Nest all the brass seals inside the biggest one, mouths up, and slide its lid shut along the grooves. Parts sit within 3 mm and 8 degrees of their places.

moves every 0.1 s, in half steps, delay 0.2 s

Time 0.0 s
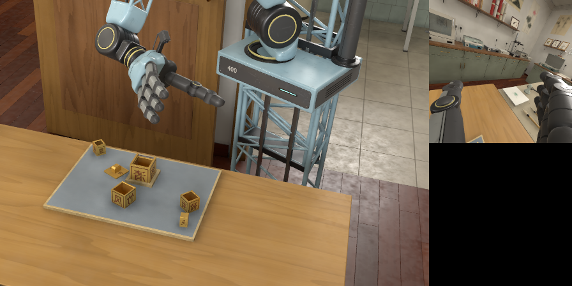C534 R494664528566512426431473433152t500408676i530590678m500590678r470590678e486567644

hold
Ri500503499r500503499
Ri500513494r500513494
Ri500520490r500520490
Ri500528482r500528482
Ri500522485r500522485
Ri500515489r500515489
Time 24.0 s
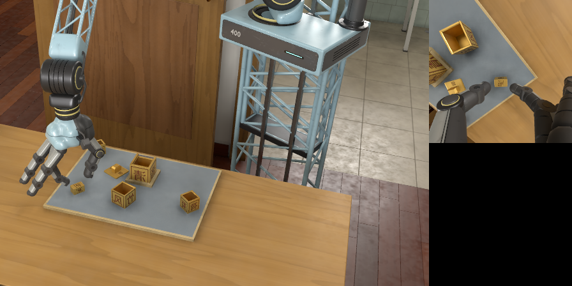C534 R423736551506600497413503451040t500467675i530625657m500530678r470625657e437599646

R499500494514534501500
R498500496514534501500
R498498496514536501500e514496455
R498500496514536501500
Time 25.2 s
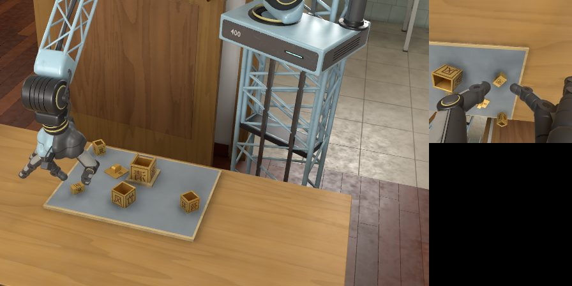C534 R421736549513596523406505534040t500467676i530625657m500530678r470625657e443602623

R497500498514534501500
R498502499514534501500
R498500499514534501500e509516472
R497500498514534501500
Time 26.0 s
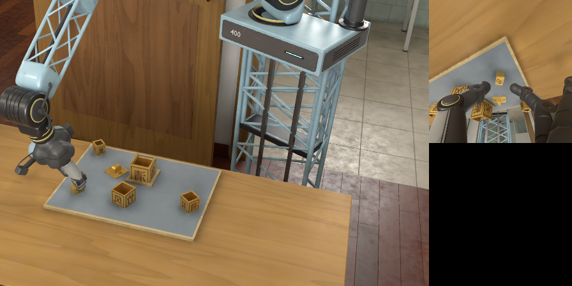C534 R421736548526591532433493574040t500467676i530625657m500530678r470625657e446609613

hold
hold
hold
hold
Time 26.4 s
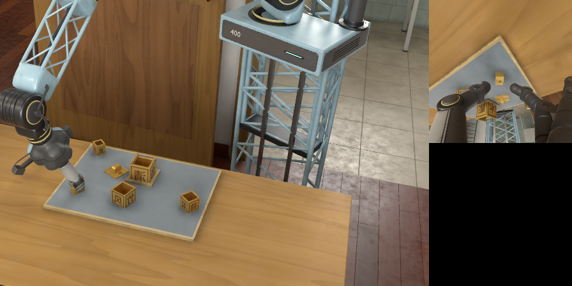C534 R421736548527591533436491576040t500467676i530625657m500530678r470625657e446610613

hold
R502514501t500504500m500497500
R503528502501502498500t500505500m500496500
R503536502t500505500m500496500
R502534501t500503499i500499501m500495499r500499501
R502520501t500501500i500500499m500499500r500500499
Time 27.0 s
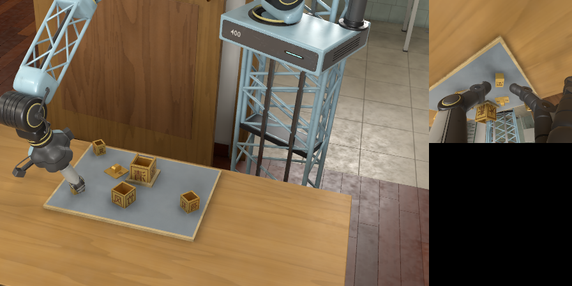C534 R421740549528590533437491577034t500470676i530625657m500528678r470625657e445614612

Rt500503499i500499501m500497499r500499500
Rt500507498i500495504m500491497r500495504
Rt500511497i500493506m500484495r500494505
Ri500492506m500487496r500493506
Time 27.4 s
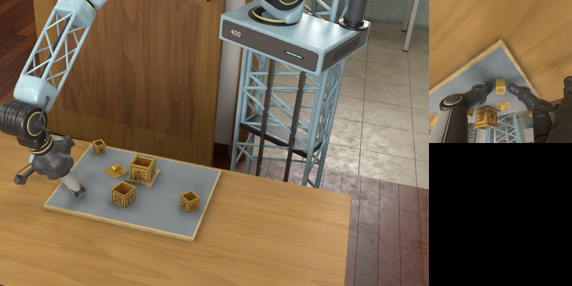C534 R421743549528590533437492577029t500472675i530624657m500525677r470623657e445615612

Rt500495502i500504497m500508503r500504497
Rt500493503m500511504
Rt500492503m500512504
Rt500496502i500502498m500502501
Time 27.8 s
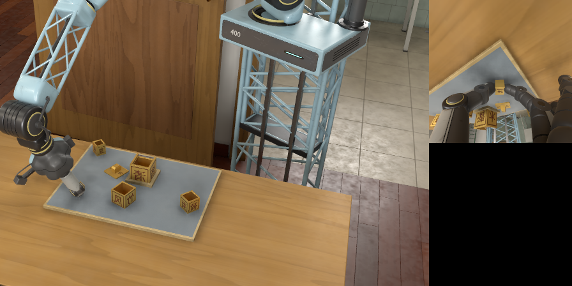C534 R421743549528590533437492577019t500477674i530621660m500520676r470620660e445615612

Rt500502501m500494500
Rt500504500m500493499
Rt500504500m500493499
Rt500501500m500497499
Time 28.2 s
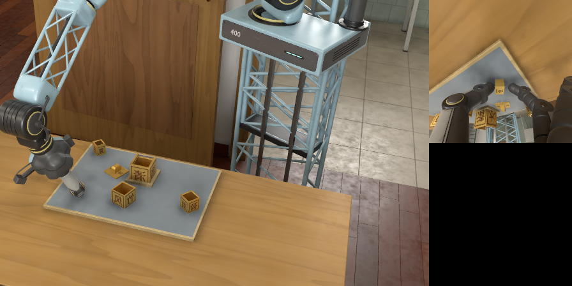C534 R421743549528590533437492577024t500476676i530623659m500524679r470624657e445615612

Rt500505498i500501499m500492497r500497503
Rt500510497i500497502m500485495r500493506
Rt500514495i500494505m500480492
Ri500492506m500483493r500492506
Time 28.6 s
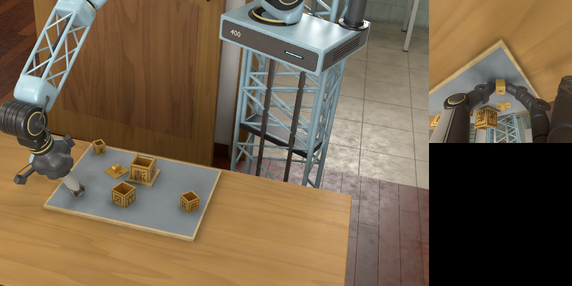C534 R421743549528590533437492577017t500478675i530621660m500518677r470624658e445615612

Ri500494504m500483493r500492506
Ri500495503r500492506
Ri500499501r500492505
Rr500492505
